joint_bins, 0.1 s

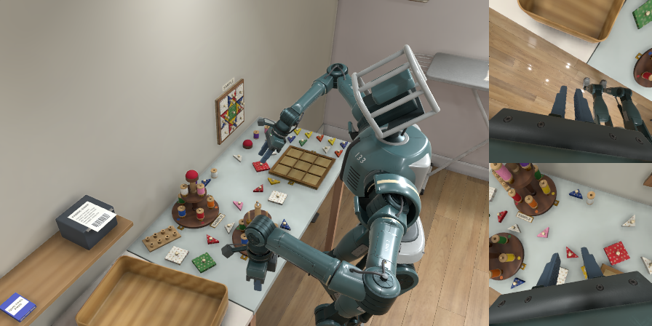R joints 112 68 -123 126 -114 55 51, 456 -253 169, 48 13 -87, 26 -97 0, 41. L joints 116 81 -106 106 -84 98 19, 390 429 247, 0 0 -100, -9 -100 0, 15. Torso joints 409. Base. Camera 316 1167 1241, 12 -78 -61, -99 -14 -1

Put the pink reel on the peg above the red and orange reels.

131 138 128 122 136 130 117 94 129 127 131 127 129 131 128 36 123 128 128 128
